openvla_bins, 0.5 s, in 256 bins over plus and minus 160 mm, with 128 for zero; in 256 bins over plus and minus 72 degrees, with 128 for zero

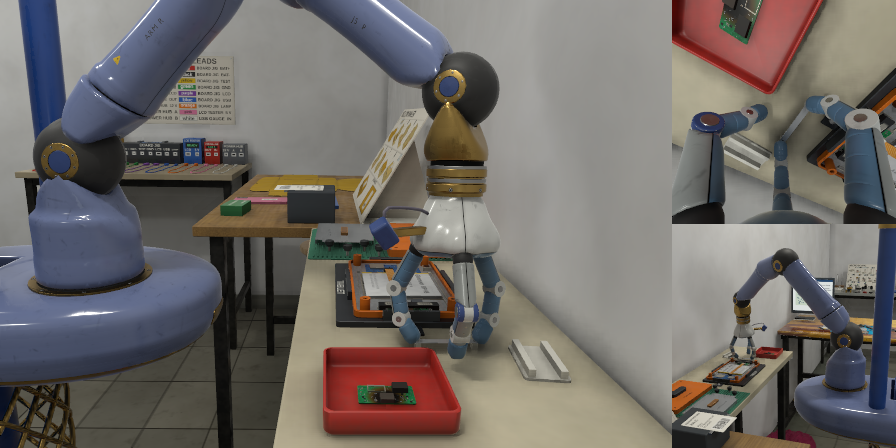R 120 118 517, -1 99 13, 0 -13 99, 56, tips 0 -30 145, 36 15 146, -36 16 146. Base. Camera 1047, 1 -98 -22

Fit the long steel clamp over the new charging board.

125 107 131 128 128 128 71 128 130 127 126 127 127 130 127 127 128 128 128
